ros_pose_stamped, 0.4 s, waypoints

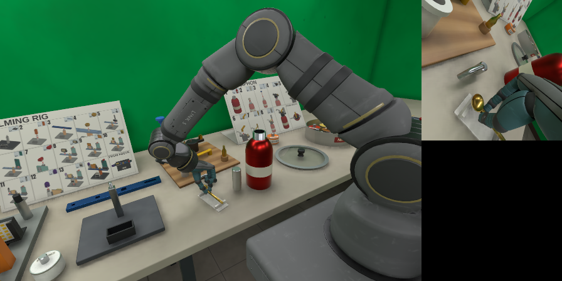R 418 158 32, -16 -4 -99, 25 -97 0, 0, tips 13 31 104, 14 46 105, 6 37 55. Base. Camera -58 337 415, 84 -36 -40, -42 -90 -8
pose: {position: {x: 0.4182, y: 0.1575, z: 0.0320}, orientation: {x: 0.989, y: 0.125, z: -0.082, w: 0.012}}
gripper: {position: 0.0000}
thumb: {thumb_x: 0.0130, thumb_y: 0.0308, thumb_z: 0.1041}
index: {index_x: 0.0138, index_y: 0.0457, index_z: 0.1054}
middle: {middle_x: 0.0056, middle_y: 0.0372, middle_z: 0.0551}
base: {forward: 0.0000, left: 0.0000, turn_left: 0.000}

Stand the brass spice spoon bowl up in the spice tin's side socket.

pose: {position: {x: 0.4218, y: 0.1176, z: 0.1757}, orientation: {x: 0.994, y: 0.099, z: 0.033, w: 0.019}}
gripper: {position: 0.0004}
thumb: {thumb_x: 0.0139, thumb_y: 0.0357, thumb_z: 0.1025}
index: {index_x: 0.0147, index_y: 0.0401, index_z: 0.1036}
middle: {middle_x: 0.0055, middle_y: 0.0371, middle_z: 0.0557}
base: {forward: 0.0001, left: 0.0002, turn_left: 0.000}
